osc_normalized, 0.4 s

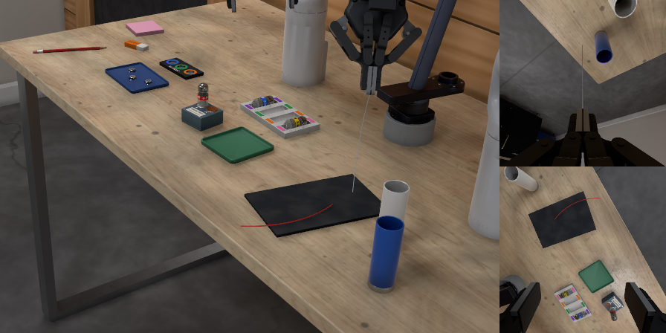R 376 53 334, -5 12 -99, 92 -39 -9, 85. L 352 326 312, 24 39 -89, -88 47 -3, 0. Camera 963 1149 731, -41 -77 -49, -89 45 4

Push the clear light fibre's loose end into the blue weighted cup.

[0.000, 0.000, 0.000, 0.000, 0.000, 0.000, -1.00, -0.102, 0.163, -0.018, 0.126, -0.159, 0.291, 0.99]
